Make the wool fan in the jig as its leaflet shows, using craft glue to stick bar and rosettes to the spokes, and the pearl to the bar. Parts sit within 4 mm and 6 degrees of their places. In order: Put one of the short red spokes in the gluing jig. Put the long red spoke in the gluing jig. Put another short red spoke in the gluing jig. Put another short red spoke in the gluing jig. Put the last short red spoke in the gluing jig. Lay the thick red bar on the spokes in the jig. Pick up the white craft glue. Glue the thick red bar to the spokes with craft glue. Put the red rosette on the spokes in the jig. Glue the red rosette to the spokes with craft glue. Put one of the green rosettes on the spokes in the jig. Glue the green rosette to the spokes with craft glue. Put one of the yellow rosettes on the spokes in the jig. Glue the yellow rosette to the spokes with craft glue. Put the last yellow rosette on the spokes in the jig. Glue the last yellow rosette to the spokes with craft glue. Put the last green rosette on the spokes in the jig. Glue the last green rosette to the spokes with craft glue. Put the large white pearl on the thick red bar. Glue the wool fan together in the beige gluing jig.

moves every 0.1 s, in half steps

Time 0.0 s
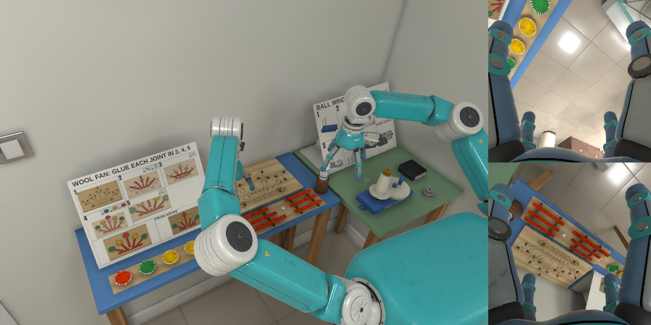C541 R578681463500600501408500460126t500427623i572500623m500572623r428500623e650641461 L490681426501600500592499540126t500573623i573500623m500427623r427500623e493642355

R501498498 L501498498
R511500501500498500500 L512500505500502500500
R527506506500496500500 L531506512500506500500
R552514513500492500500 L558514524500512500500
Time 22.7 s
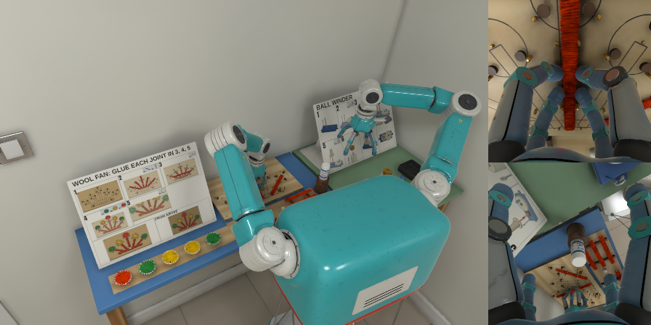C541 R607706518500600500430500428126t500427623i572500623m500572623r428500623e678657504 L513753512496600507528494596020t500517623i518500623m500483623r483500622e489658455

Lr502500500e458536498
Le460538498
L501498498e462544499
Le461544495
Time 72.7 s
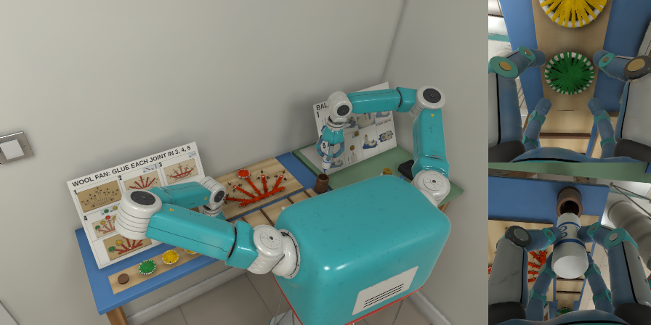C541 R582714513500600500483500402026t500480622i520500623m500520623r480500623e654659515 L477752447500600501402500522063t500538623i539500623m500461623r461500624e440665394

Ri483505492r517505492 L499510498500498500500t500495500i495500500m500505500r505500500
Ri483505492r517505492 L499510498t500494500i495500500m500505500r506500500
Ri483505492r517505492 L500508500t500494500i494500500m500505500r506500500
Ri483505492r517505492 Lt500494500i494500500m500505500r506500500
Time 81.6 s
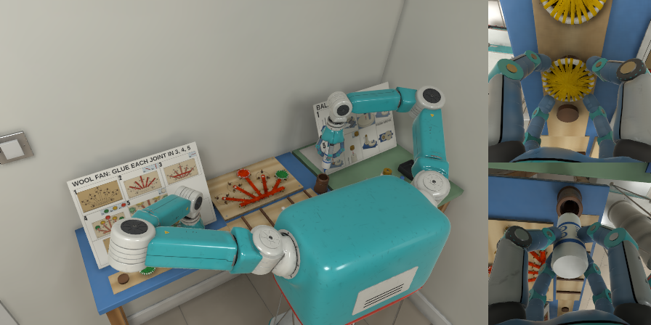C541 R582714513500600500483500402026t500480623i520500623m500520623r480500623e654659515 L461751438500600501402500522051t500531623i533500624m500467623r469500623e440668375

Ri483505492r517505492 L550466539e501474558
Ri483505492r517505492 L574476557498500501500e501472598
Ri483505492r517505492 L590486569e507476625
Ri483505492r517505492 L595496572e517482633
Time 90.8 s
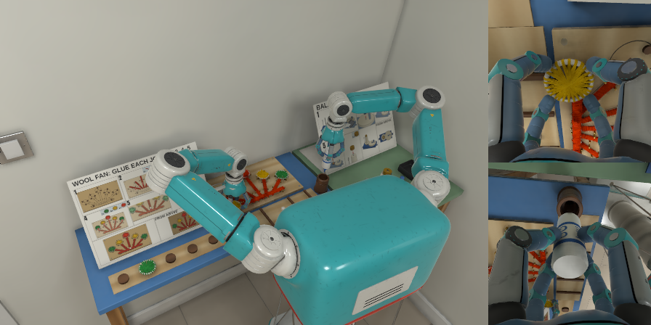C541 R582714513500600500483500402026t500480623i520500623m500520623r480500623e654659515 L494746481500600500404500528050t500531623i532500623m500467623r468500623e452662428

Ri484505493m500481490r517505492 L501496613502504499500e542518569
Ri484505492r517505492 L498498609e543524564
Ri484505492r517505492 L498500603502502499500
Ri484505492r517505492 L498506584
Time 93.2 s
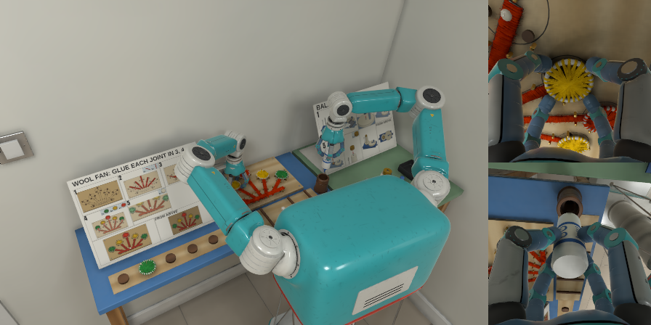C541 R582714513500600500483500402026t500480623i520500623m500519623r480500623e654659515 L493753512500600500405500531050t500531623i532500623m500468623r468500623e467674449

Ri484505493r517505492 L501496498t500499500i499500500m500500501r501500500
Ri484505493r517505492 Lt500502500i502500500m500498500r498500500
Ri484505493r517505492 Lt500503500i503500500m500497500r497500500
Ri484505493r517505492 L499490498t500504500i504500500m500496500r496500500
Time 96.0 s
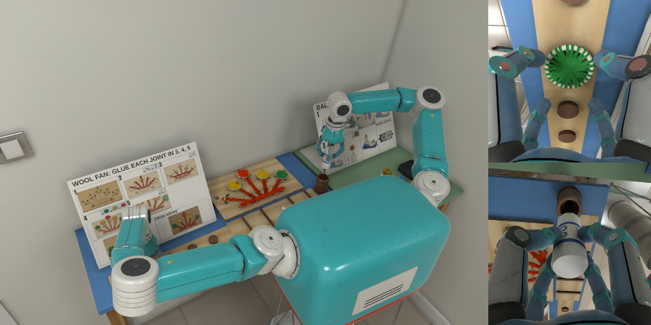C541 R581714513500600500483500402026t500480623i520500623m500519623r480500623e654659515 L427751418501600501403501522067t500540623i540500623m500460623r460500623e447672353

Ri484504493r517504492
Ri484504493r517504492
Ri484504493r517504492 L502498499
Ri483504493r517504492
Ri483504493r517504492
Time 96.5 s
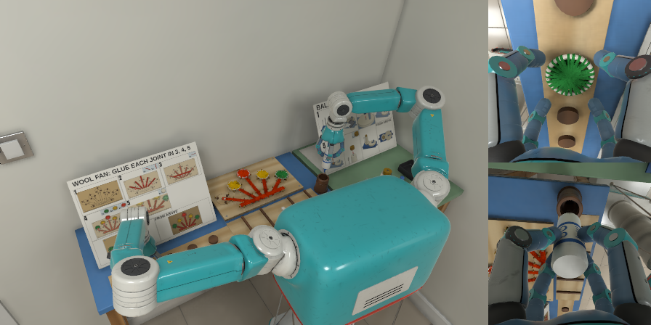C541 R582714513500600500483500402026t500480623i520500623m500519623r480500623e654659515 L426751417500600500402500521067t500540623i540500623m500460623r460500623e447672352

R497496497i483504492r517504492 Lt500496500i496500500m500504500r504500500
R479492492499500504500i483504492r517504492 L500504500t500495500i495500500m500505500r505500500
R454490485499500511500i483504492r517504492 L500512500501502498500t500495500i495500500m500505500r505500500
R426496477497500518500i484504492r517504492 L500514500t500495500i495500500m500505500r505500500
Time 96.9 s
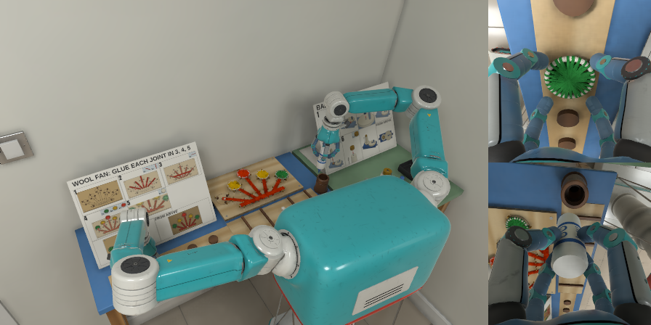C541 R574713511494600500483499402026t500480623i520500623m500519623r480500623e651659515 L426753417501600501402501522058t500535623i536500623m500464623r464500623e447672353

R410506471496500522500i484504492r517504492e444506509 L500508500500500500500t500495500i495500500m500505500r505500500
R403518469496500522500i484504492r517504492e438512508 Lt500495500i495500500m500505500r505500500
R403526469499500523500i484504492r517504491e438520508 L501500498t500498500i498500500m500502500r505500500
R405532470497500524500i484504492r517504491e442526507 Lt500498499i497500499m500503499r503500499
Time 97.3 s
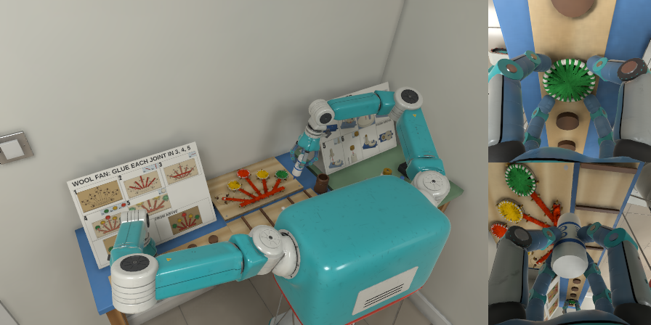C541 R553718504478597497484493402026t500480623i520500623m500519623r480500623e637662517 L426754417500600500402500522052t500532623i533500623m500467623r468500624e446672354

R408534472497500524500i484504493r517504492 L501498498i496500499m500504499r504500499
R412536472498500521500i484504492r517504492 L501488498
R423534473498500520500i483504492r517504492 L504478501
R446532479496502516500i483504492r517504492 L518468511500498500500r503500499
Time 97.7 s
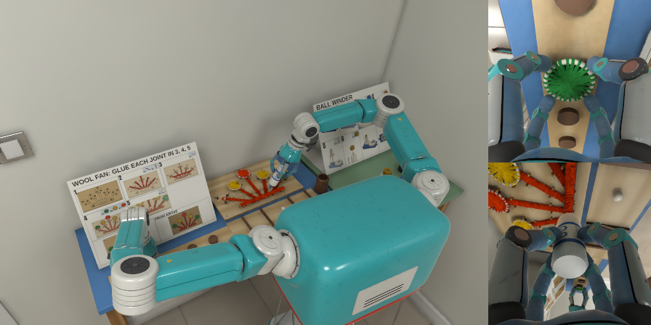C541 R535726499464593495485489402026t500480623i520500623m500519623r480500623e625669518 L427752417501600500402500522051t500532623i533500623m500467623r468500623e447672353

R469528487500502513500i484504492r517504492 L539462526500494500500
R486516494i484504492r517504492 L568470546500490500500
Ri483504492r517504492 L591482560500488500500
Ri483504492r517504492 L599492566500488500500
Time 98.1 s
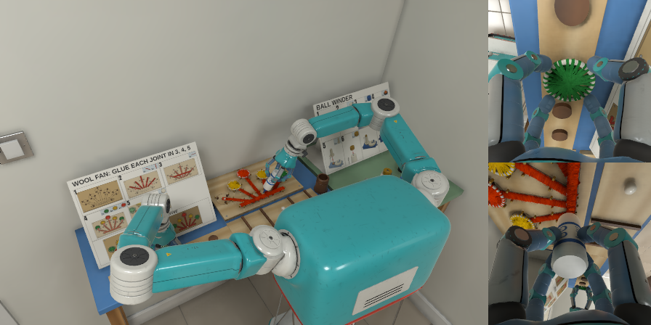C541 R531729498460592495485488402026t500480623i520500623m500519623r480500623e622672518 L443747428500600500401500514051t500532623i533500623m500467623r468500623e445670358

Ri484504492r517504492 L602494567500486500500
Ri484504492r517504492 L602496567500486500500e479476596
Ri484504492r517504492 L599496566501486498500e488468606
Ri484504493r517504492 L600496568501486498500e495470614
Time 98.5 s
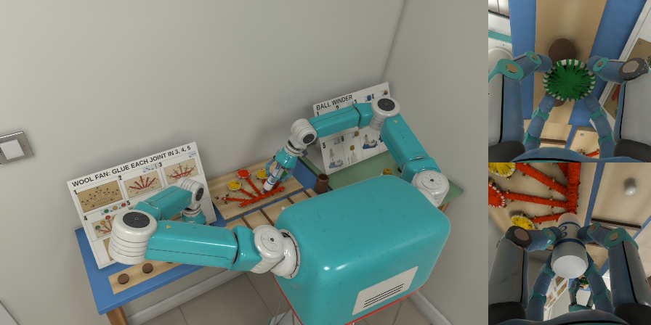C541 R532730498460592495485488402026t500480623i520500623m500519623r480500623e622672518 L465746443500600500400500505051t500532623i532500623m500467623r468500623e441665378

Ri484504493r517504492 L602498567500488500500
Ri484504493r517504492 L600498568500488500500
Ri483504492r517504492 L597496571502486499500
Ri483504492r517504492 L589496580501486498500
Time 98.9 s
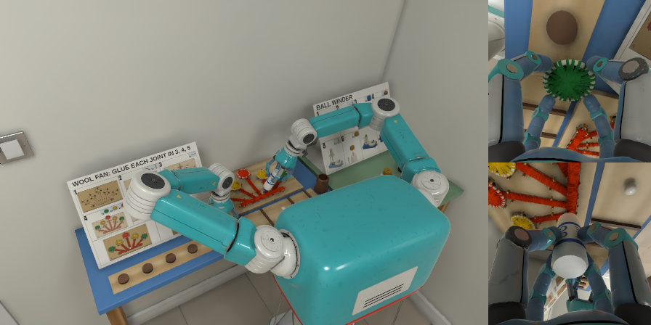C541 R532729498460592495485488402026t500480623i520500623m500519623r480500623e622672518 L486746459500600500400500495051t500532623i532500623m500467623r468500623e443661405

Ri483504492r517504492 L573496591499486498500e544490618
Ri483504492r517504492 L542496604500486500500
Ri483504492r517504492 L509496612502488499500
Ri483504492r517504492 L475500604502488499500
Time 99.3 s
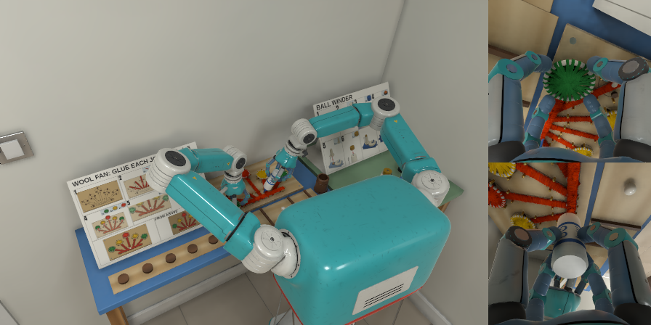C541 R532730498460592495485488402026t500480623i520500623m500519623r480500623e622672518 L492746482501600500401501485051t500532623i532500623m500467623r468500623e453661428

Ri483504492r517504492 L453502585502490499500
Ri483504492r517504492 L456508561502492499500
Ri483504492r517504492 L467514537500494500500
Ri483504492r517504492 L482508518
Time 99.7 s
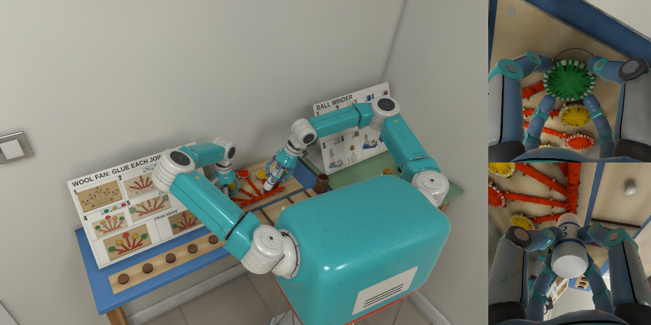C541 R532730498460592495485488402026t500480623i520500623m500519623r480500623e622672518 L484749494501600500402501480051t500532623i532500623m500467623r468500623e455666434

Ri483504492r517504492
Ri483504492r517504492 L499496498502500501500
Ri483504492r517504492
Ri483504492r517504492
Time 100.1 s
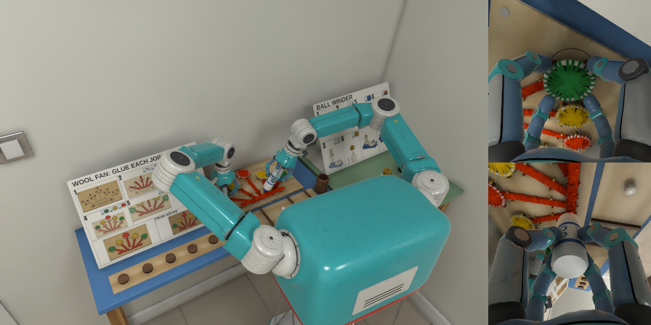C541 R532729498460592495485488402026t500480623i520500623m500519623r480500623e622672518 L484749494500600501402501480051t500532623i532500623m500467623r468500623e455667434

Ri483504492r517504492 L500498500
Ri483504492r517504492 L500504500
Ri483504492r517504492 L498510499500498500500
Ri483504492r517504492 L498512499
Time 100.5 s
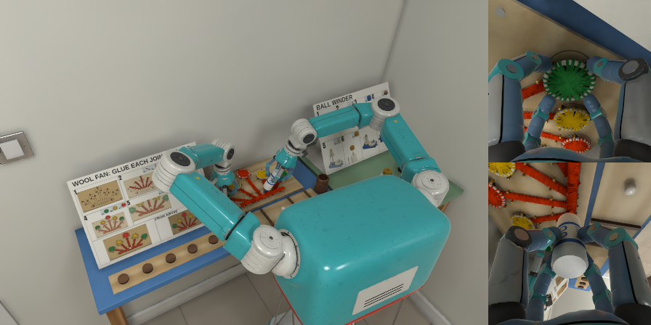C541 R532729498460592495485488402026t500480623i520500623m500519623r480500623e622672518 L483750494500600500402501479051t500532623i532500623m500467623r468500623e455668434

Rt500510496i483504492r517504492 L499512498
Ri483504492r517504492 L502510499
Ri483504492r517504492 L502508499
Ri483504492r517504492
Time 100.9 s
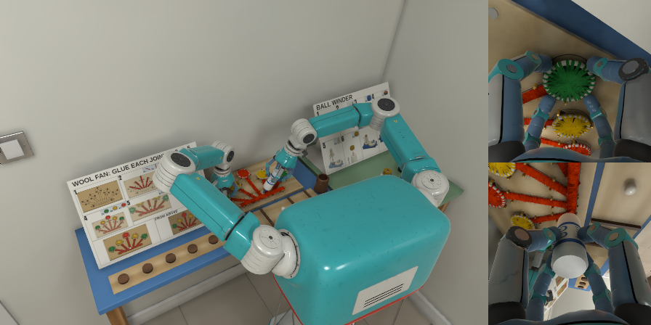C541 R532729498460592495485488402026t500480623i520500623m500520623r480500623e622672518 L483753494500600501402501479051t500532623i532500623m500468623r468500623e455669435

Ri483504492r517504492
Ri483504492r517504492
Ri483504492r517504492
R501500498i483504492r517504492 Li498501500m500502500r502501500
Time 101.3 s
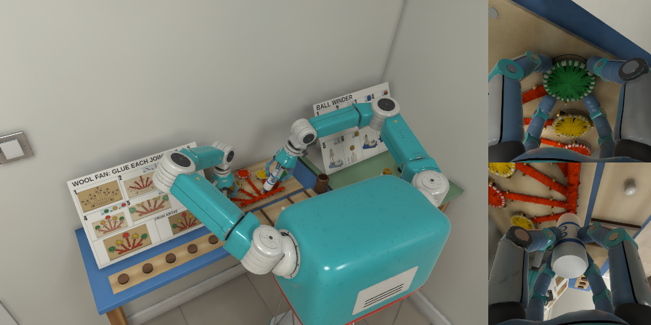C541 R532729498460592495485488402026t500480623i520500623m500520623r480500623e622672518 L483753494500600501402501479051t500532623i532500623m500468623r468500623e455669435

R501510498498498501500i483504492r517504492 L501498498t500499500i499500500m500501500r501500500
R501520498i483504492r517504492 Lt500501500i501500500m500499500r499500500
R502516499i483504492r517504492 Lt500503500i502500500m500498500r498500500
R502502499i483504492r517504492 L501494498t500504500i504500500m500496500r496500500
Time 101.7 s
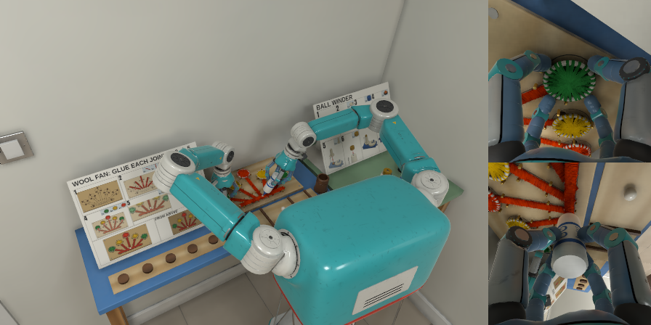C541 R532733498460591494486487402026t500480623i520500623m500520623r480500623e622674519 L483753494500600500402501479053t500534623i534500623m500467623r467500623e455669435

R501484498i483504492r517504492e501488498 L501486498t500505500i505500500m500494500r495500500
R504468499i483504492r517504492e503476495 L506476498500502500500t500503500
R519458507503500495500i483504492r517504492 L525474494500506500500t500502500r497500500
R538454516503500489500i483504492r517504492 L549478489501512502500t500501500
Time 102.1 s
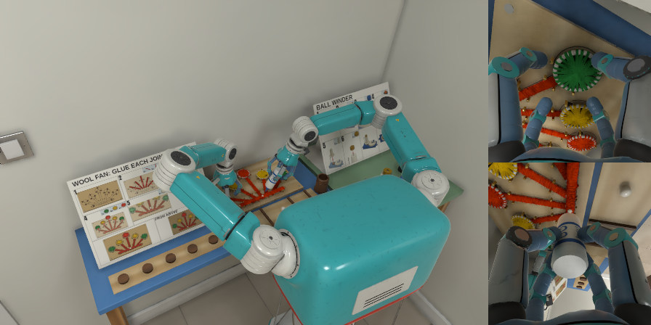C541 R534727499462592495485489402026t500480623i520500623m500520623r480500623e624670518 L487749494501600500402501482062t500537623i538500623m500462623r462500623e455667435

R563454521501500483500i483504492r517504492 L579486484501518502500
R583456525502500479500i483504492r517504492 L601492482500524500500t500501500e537480533
R594458526504500478500i483504492r517504492 L613496478500526500500e546484540
R595462525504500478500i483504492r517504492 L612496476500526500500e548490542
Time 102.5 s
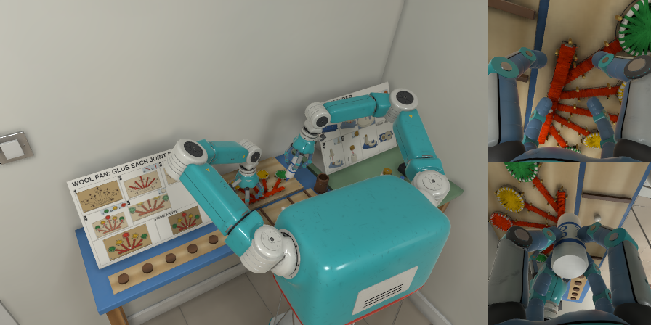C541 R553718504476597497483493402026t500480623i520500623m500520623r480500623e634664518 L508748490500600501400500499063t500538623i538500623m500462623r462500623e462663441

R597466525503498476500i483504492r517504492 L610498477500526500500
R598472527503498476500i483504492r517504492e560478490 L609498480500526500500
R594482526504500478500i483504492r517504492e553484490 L605500481500524500500
R585492524502500480500i483504492r517504492e551490491 L595504482500522500500
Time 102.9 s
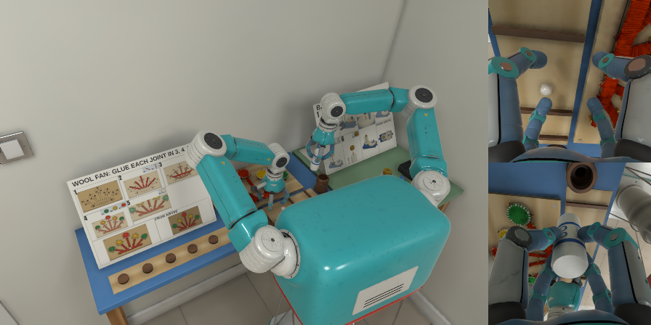C541 R573714510493600499483498401026t500480623i520500623m500520623r480500623e648659516 L531748486500600500402499518063t500538623i538500623m500462623r462500623e475662450

R567498520502500485500i483504492r517504492 L573510484499518498500
R546498513501500489500i483504492r517504492 L549512489499512498500
R523498506502500493500i483504492r517504492 L524508495
Ri483504492r517504492
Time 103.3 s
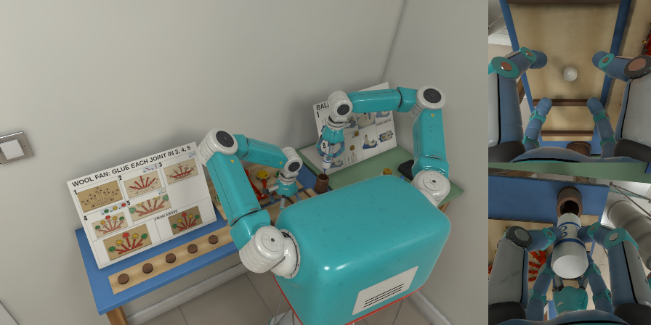C541 R582714513499600500483499401026t500480623i520500623m500520623r480500623e654659515 L540751484500600500403500525063t500538623i538500623m500462623r462500623e483664455

Ri483504492r517504492
Ri483504492r517504492
Ri483504492r517504492 L499500498t500496500i496500500m500504500r504500500
R501498498i483504492r517504492 L500510500t500489500i488500500m500512500r512500500
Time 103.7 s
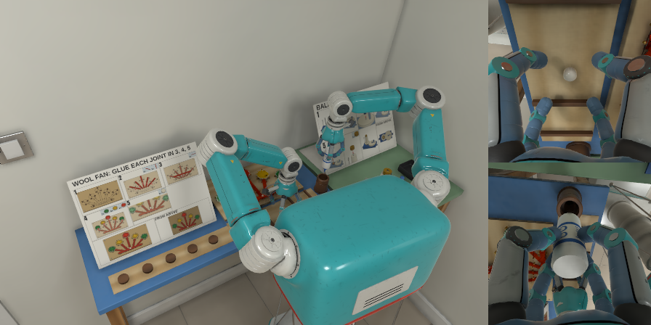C541 R582714513500600500483500401026t500480623i520500623m500520623r480500623e654659515 L540751484500600500403500525060t500536623i537500623m500463623r463500623e483664455

Ri483504492r517504492 L502520501t500489500i488500500r512500500
Ri483504492r517504492 L502520501t500489500i488500500m500511500r512500500
Ri483504492r517504492 L502516499t500489500i489500500m500511500r511500500
Ri483504492r517504492 L501508498t500498500i496500499m500503500r504500499
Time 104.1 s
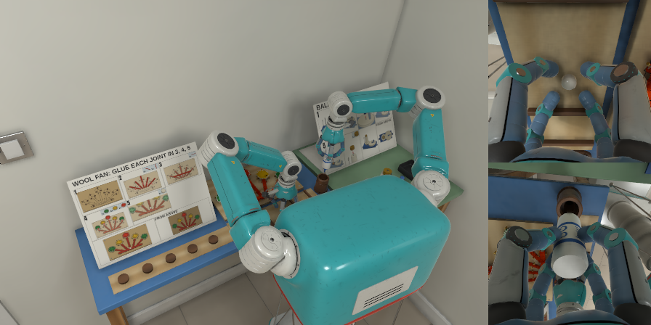C541 R582714513500600500483500401026t500480623i520500623m500520623r480500623e654659515 L540756484500600500403500525032t500522623i523500623m500477623r477500623e483667457

Ri483504492r517504492 Lt500498500i497500500m500502500r503500500
Ri483504492r517504492 Lt500499499i497500499m500502499r502500499
Ri483504492r517504492 Lt500497499i496500499m500504499r504500499
Ri483504492r517504492 Lt500501500i499500500m500501500r501500500
Ri483504492r517504492 Lt500499500i499500499m500501499r502500499
Ri483504492r517504492 Lt500497501i497500501m500503501r503500501
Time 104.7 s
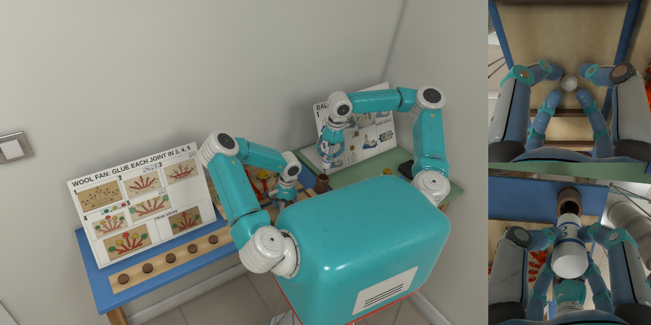C541 R582714513500600500483500401026t500480623i520500623m500520623r480500623e654659515 L540756484500600500403500525029t500522622i519500622m500479622r480500622e484667457

Ri483504492r517504492
Ri483504492r517504492 Lt500496501i497500501r503500501
Ri483504492r517504492 Lt500495500i495500500m500505500r505500500
Ri483504492r517504492 Lt500495500i494500500m500505500r505500500
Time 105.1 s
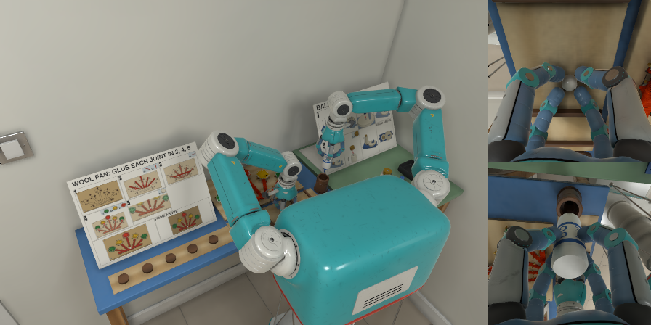C541 R582714513500600500483500401026t500480623i520500623m500520623r480500623e654659515 L540756484500600500403500525019t500516623i515500623m500483623r485500623e484667457

Ri483504492r517504492 Lt500495500i494500500m500505500r505500500
Ri483504492r517504492 Lt500495500i494500500m500505500r506500500
Ri483504492r517504492 Lt500495500i499500500m500506500r501500500
Ri483504492r517504492 Lt500498498i495500497m500504498r505500497
